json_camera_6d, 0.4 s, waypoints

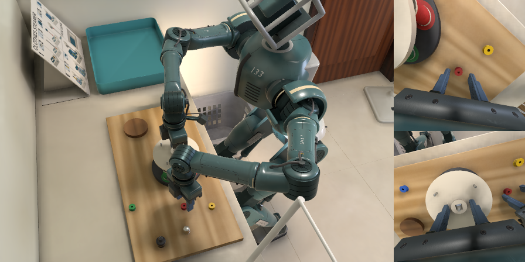R -67 61 1215, 0 68 73, 32 69 -65, 47. L -37 215 1147, 0 68 74, 62 58 -53, 43. Base. Camera 1045, 0 -68 -74
{"right": {"position": [-0.067, 0.061, 1.215], "rotation": [0.946, -0.236, 0.221, 0.323, 0.692, -0.646], "gripper": 0.047}, "left": {"position": [-0.037, 0.215, 1.147], "rotation": [0.786, -0.452, 0.422, 0.618, 0.580, -0.531], "gripper": 0.043}, "base": [0.000, 0.000, 0.000]}

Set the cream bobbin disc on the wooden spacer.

{"right": {"position": [-0.067, 0.048, 1.201], "rotation": [0.946, -0.236, 0.220, 0.323, 0.692, -0.646], "gripper": 0.047}, "left": {"position": [-0.037, 0.215, 1.147], "rotation": [0.787, -0.452, 0.420, 0.617, 0.581, -0.530], "gripper": 0.043}, "base": [0.000, 0.000, 0.000]}
